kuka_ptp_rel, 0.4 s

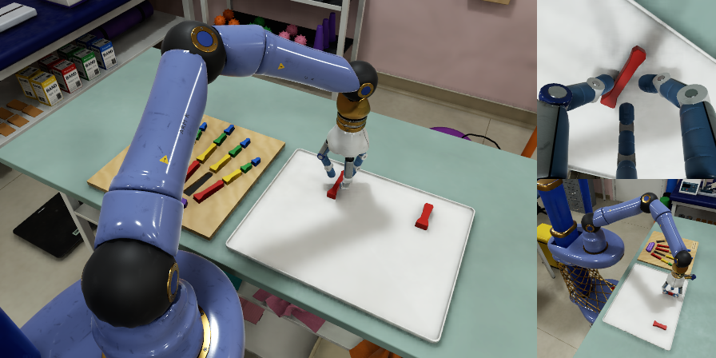R joints -24 63 -58 84 57 65 45, 589 -94 42, 0 0 -100, -1 -100 0, 31, tips 0 -24 147, 20 12 147, -20 12 147. Torso joints 500. Base. Camera -113 -287 741, 62 34 -71, 48 -88 -1

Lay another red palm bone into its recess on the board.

PTP_REL {A1 0.28, A2 0.54, A3 0.57, A4 0.04, A5 0.38, A6 -0.68, A7 -0.22}
GRIP(31.3)
